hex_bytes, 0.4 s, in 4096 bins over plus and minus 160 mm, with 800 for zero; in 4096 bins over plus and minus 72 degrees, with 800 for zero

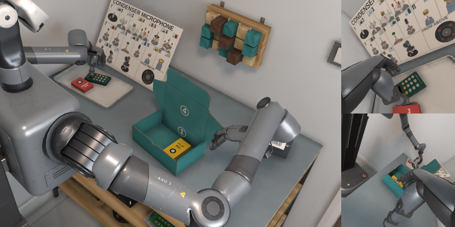R 250 880 798, -8 100 6, -83 -10 55, 96, tips 17 -13 122, 29 105 124, 6 107 125, -18 107 121. L -258 984 1367, 0 100 0, -32 0 -95, 67, tips 16 -5 124, 27 -89 125, 6 -88 124, -16 -89 121. Camera 1059, 5 67 74, 100 -7 0

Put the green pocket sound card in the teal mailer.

8008008008008008000008008008008008008008008008008008008008177F4831800800800489800800800800800800800800800800800800
